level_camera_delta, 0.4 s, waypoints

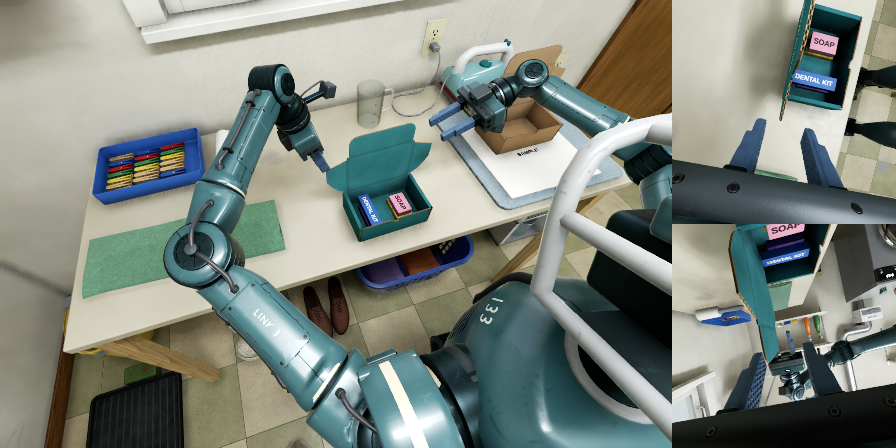R 228 474 563, -88 35 -32, 34 1 -94, 42. L -46 497 495, 33 94 11, 32 0 -95, 40. Base. Camera 705, -2 84 54, 100 2 0

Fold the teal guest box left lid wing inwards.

R477504520499501500500 L499501500500500500500 B500500500
